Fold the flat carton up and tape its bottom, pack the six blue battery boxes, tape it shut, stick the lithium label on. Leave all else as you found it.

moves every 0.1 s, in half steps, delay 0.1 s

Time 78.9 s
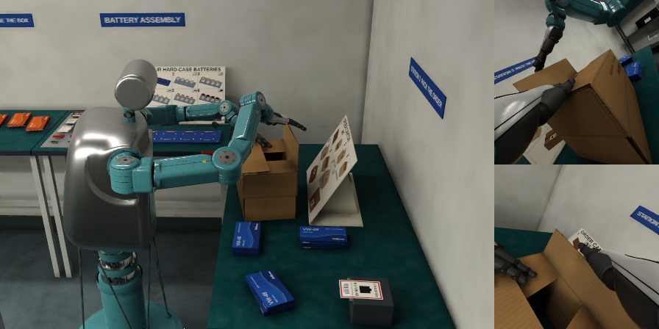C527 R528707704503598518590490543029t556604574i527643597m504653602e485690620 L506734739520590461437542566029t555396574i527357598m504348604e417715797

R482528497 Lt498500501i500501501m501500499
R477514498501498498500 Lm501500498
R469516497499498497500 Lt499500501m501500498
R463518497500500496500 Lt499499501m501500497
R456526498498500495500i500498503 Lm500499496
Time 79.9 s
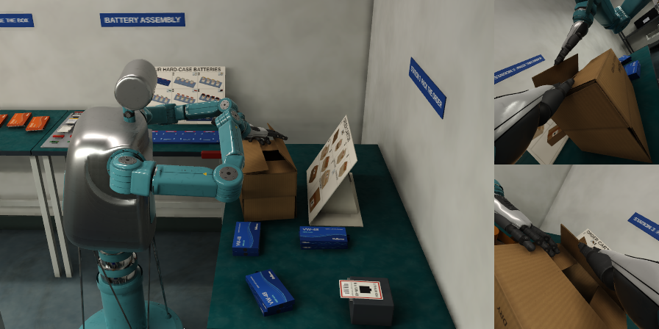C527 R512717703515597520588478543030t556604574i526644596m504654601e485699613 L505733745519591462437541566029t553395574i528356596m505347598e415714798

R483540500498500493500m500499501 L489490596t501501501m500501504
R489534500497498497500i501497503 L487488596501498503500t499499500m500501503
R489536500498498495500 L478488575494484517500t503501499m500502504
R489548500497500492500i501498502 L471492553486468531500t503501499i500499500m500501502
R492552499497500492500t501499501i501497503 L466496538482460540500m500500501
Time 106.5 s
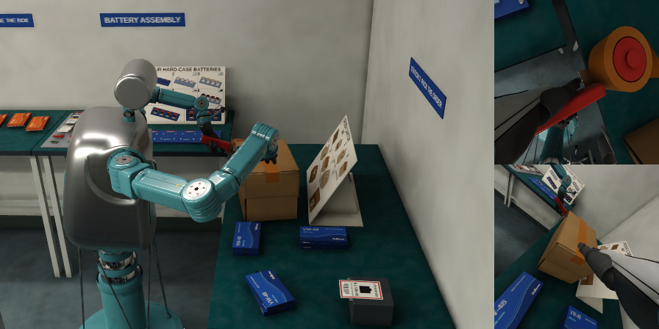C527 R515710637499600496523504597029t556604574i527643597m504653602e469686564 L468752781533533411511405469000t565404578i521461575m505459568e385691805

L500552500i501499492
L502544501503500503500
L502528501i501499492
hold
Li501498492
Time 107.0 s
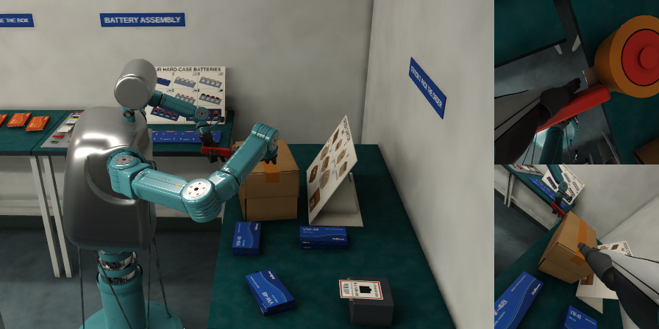C527 R515710636499600496523504597029t556604574i527643597m504653602e469686564 L467763781533533412509406468000t565404579i521463574m505459568e387693805

hold
hold
L500500500497500501500i501498491
hold
hold
L501500503
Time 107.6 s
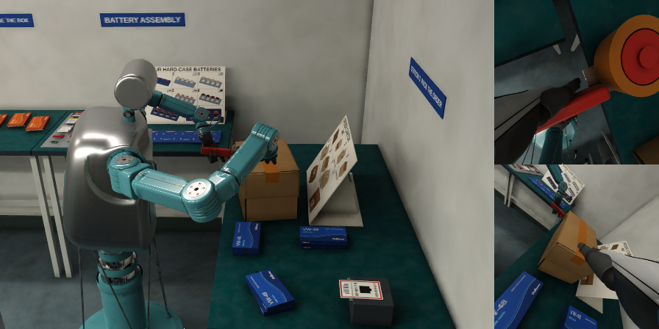C527 R515710636499600496523504597029t556604574i527643597m504653602e469686564 L467763780533532411508405469000t565404579i521463574m505459568e387693805

L501502503503498503500i501499495m500498495
L501504503504498506500i501492508m500495511
L502504501503500510500i501475522m500476535
L502502501501500509500i502461529m500460540
L500500500500500506500t500500501i501464522m500466529
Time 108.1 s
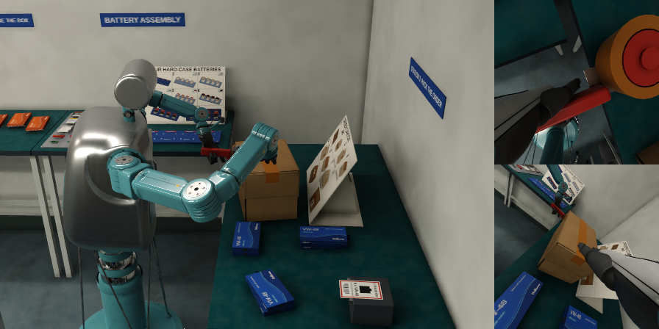C527 R515710637499600496523504597029t556604574i527643597m504653602e469686564 L468763781532535412512406467000t564404579i522450589m505450591e388694805

L498500499498500506500i501474510m500474512
Li501489502m500487503
L501502498499502504500i500497500m500494501
L500506500500502504500i500501500
L500516506m500501500
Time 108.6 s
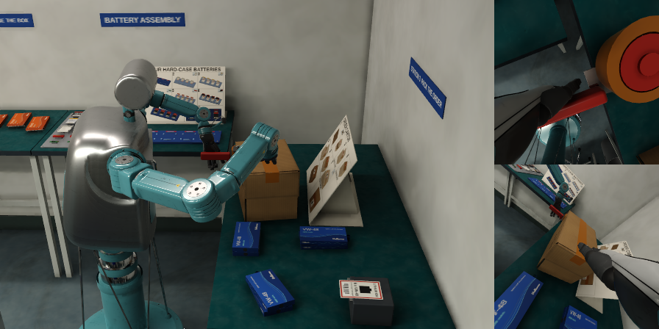C527 R515710637499600496523504597029t556604574i527643597m504653602e469686564 L467764781530535411515406468000t564404580i523419605m505415611e390694805

L500524523
L501516554
L499498575
L500470566
L501444543500500500500
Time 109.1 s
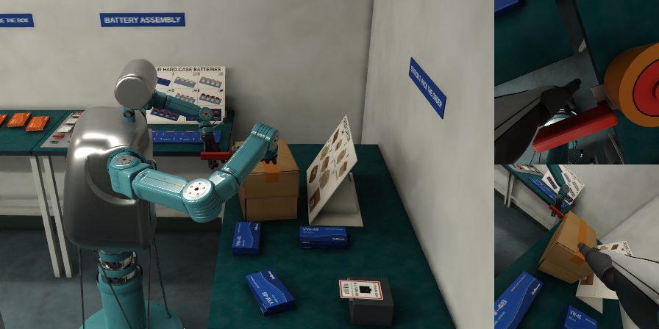C527 R515710637499600496523504597029t556604574i527643597m504653602e469686564 L467766792530535411516407468000t564404580i523420605m505416611e393696805

L502422524
L501412513
L499412508
L500424506
L500452506
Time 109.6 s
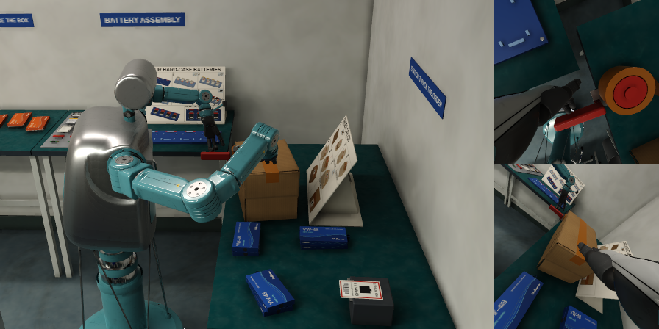C527 R515710636499600496523504597029t556604574i527643597m504653602e469686564 L468745798530536411516407468000t564404580i523420605m505416611e389692805

L501480503
L500494500
hold
hold
hold
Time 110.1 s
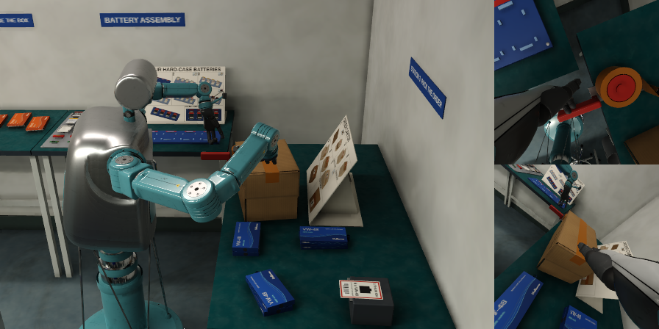C527 R515710637499600496523504597029t556604574i527643597m504653602e469686564 L467741798530535411516407468000t564404580i523420605m505416611e389691805

Lt501501500i500500501
Lt509514509i500496508m500498502
Lt510544528i499488517m500493507
Lt489574542i498479518m500487511
Lt449591535i498482511m499481511
Lt443570519i499491503
Li500496499
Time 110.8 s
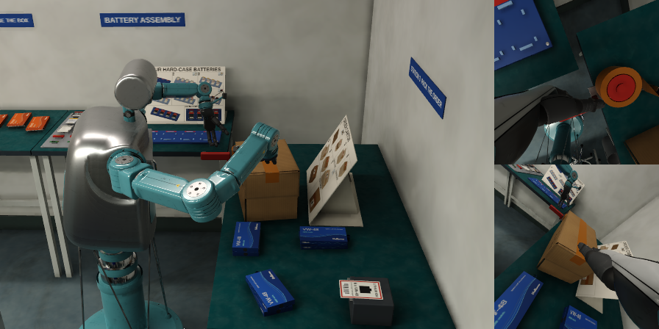C527 R515710637499600496523504597029t556604574i527643597m504653602e469686564 L467741798530535411516407468072t546485625i521397625m504399623e389691805

Lt482517496m500497501
Lt493507498i500498500
Li500499500
Rt505497502i499498503m500499501
Rt521476515i498489512m500492509
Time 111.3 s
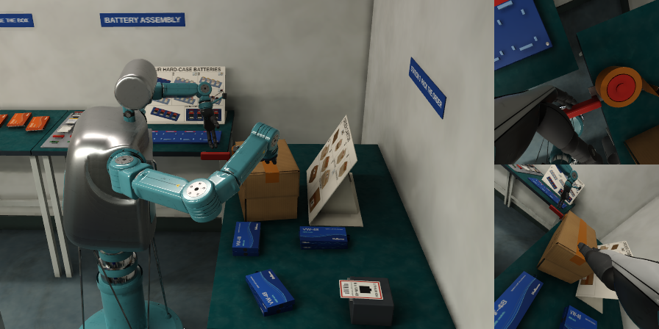C527 R515710637499600496523504597030t556604575i527643597m504653602e469686564 L467741798530535411516407468096t515512623i521394624m504393625e389691805

Rt519446533i496478519m500476517
Rt493419545i495469522m500470518
Rt448407537i496478515m500468515
Rt446432519i498483509m500478508
Rt460462504m500483504
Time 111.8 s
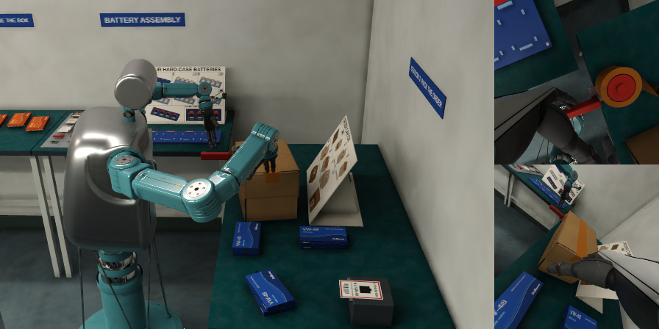C527 R515710637499600496523504597086t547515625i521613621m505619623e469686564 L467741798530535411516407468096t515513623i521394624m504393625e389691805

Rt485483497
Rt491493498i500498501
hold
hold
hold
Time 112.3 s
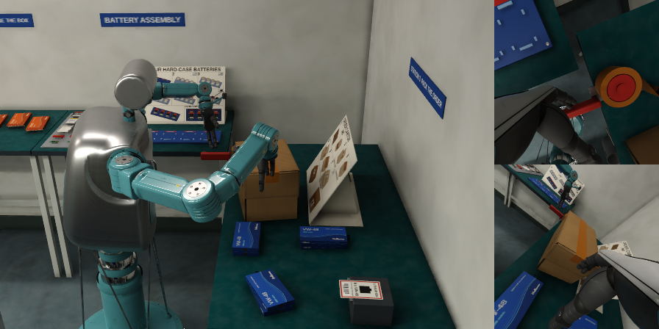C527 R515710636499600496523504597096t517489623i521606624m505606625e469686564 L467741798530535411516407468096t515513623i521394624m504393625e389691805

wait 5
R501502498503498497500 L501500498499504497500
R503506497518488486500 L504496495499520485500
R507510494536476473500 L508490490501540470500
R508514490543470465500 L510486485502550460500
R510516491546468464500 L511486483501552458500
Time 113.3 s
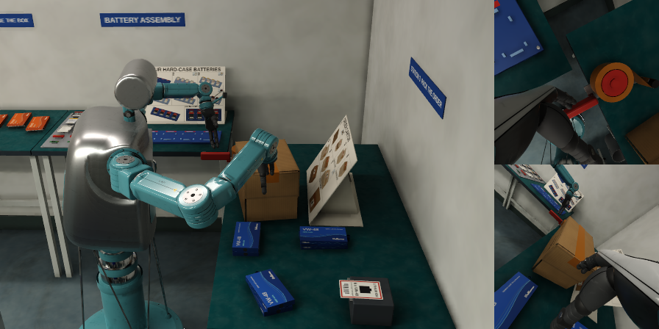C527 R517711636512598514511485598096t516488623i521606624m505606625e463693557 L468739797517532407496406467096t515512623i521394624m504393625e391692805

R509516493546468464500 L510486485501552458500
R512516492543472467500 L510486485501550458500
R508510495526484478500 L511486483501550458500
R505504498510494491500 L511486483501550458500
L511486483504548456500
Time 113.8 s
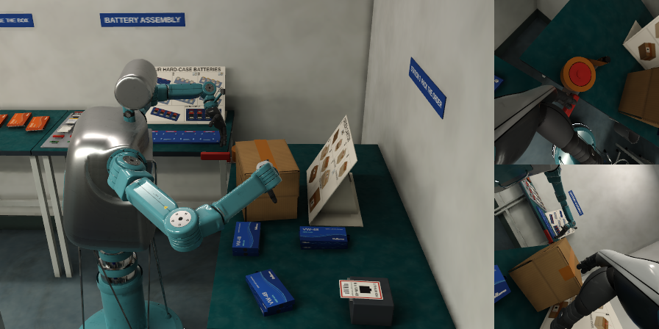C527 R519714636529582548482455588096t516488623i521606624m505606625e457702553 L470735792485533407447417479096t515512623i521394624m504393625e397694805

L512488481504546455500
L514488480503546452500e518500498
L513488482503546452500
L513488482505544453500
L514492480505544453500
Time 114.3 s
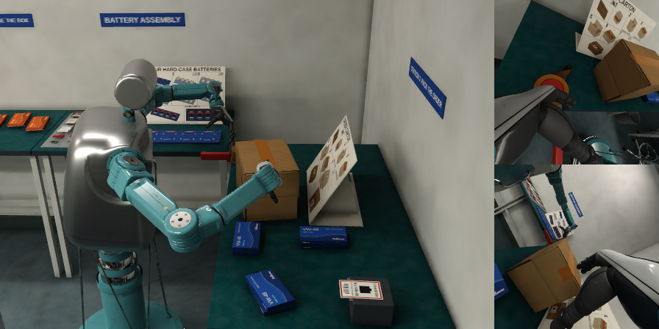C527 R520714636529582549482455587096t516488623i521606624m505606625e457702553 L472733788464547420415448507096t515512623i521394624m504393625e401695805

L514492480504542450500
L514492480504542450500
L515494482507540449500
L515496482507540449500
L513496482505540446500
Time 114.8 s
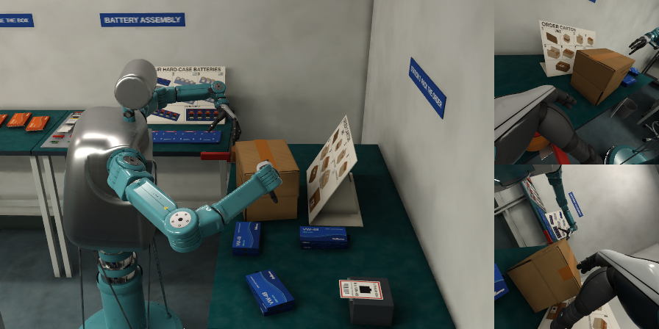C527 R519714636529582549482455587096t516488623i521606624m505606625e457702553 L476732783463568437409488540096t515512623i521394624m504393625e405697804

L513498483505538446500
L513500483507536447500
L515500484507536447500
L514502486506534445500e503502499
L512502485507534443500e496500500
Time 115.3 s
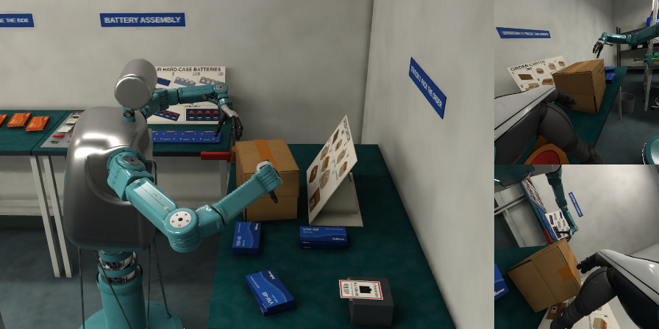C527 R519714636529582549482455587096t516488623i521606624m505606625e457702553 L480732779482586451432525569096t515512623i521394624m504393625e406699803

L511502487509532443500
L512504485509532443500
L512504485507530443500
L512504485508530441500
L511506487509528442500
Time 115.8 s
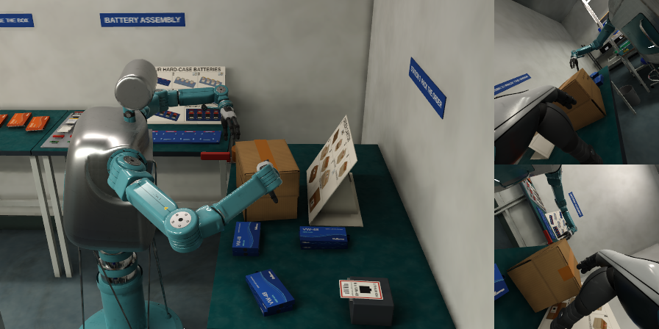C527 R519714636529582549482455587096t516488623i521606624m505606625e457702553 L485733776516589458473545585096t515512623i521394624m504393625e405701803

L511506489508526445500
L507504494505516465500
L503502497
L501500498501500498500
L500500500
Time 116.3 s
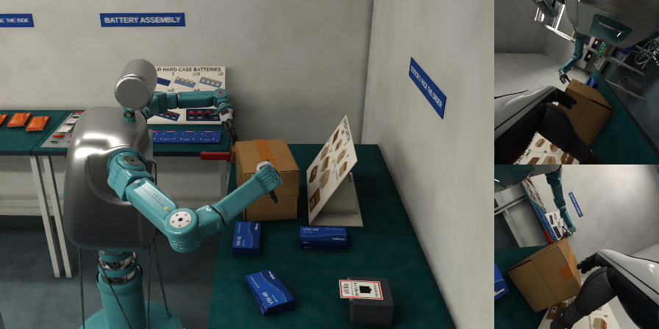C527 R520714636529582549482455587096t516488623i521606624m505606625e457702553 L488734774538582458501545589096t515512623i521394624m504393625e404702803

hold
hold
B506505502
B514513505
R502502505 B520519507
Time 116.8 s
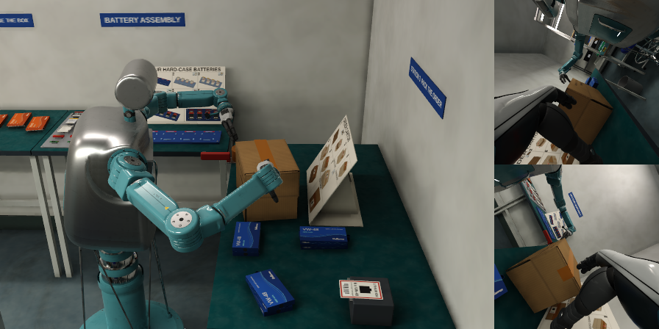C527 R522714639529582549481455587096t516488623i521606624m505606625e460702556 L489733777538583459500545589096t515512623i521394624m504393625e406702806

B517517506
B508508503
hold
hold
hold
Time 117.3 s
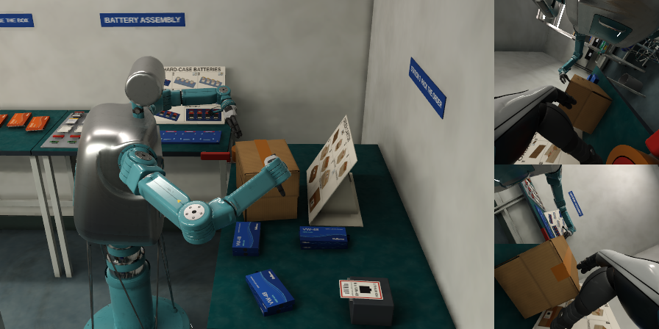C527 R526714646528582549480455587096t516488623i521606624m505606625e465702562 L491733783539583459499545589096t515512623i521394624m504393625e408702812

hold
hold
hold
hold
hold
hold
